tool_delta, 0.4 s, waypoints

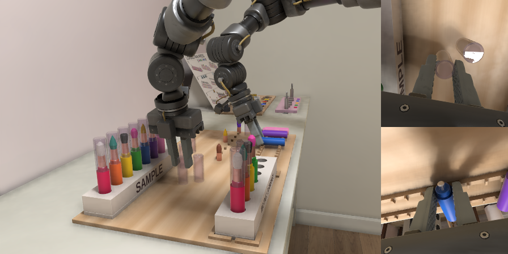R 196 281 968, 40 91 -14, 34 0 94, 22. L -28 252 718, 11 98 18, 87 0 -50, 23. Base. Camera 315, -1 24 97, 100 4 0

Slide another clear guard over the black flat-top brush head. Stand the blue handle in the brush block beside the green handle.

R485493469503506493490 L502507462499500504497 B500500500
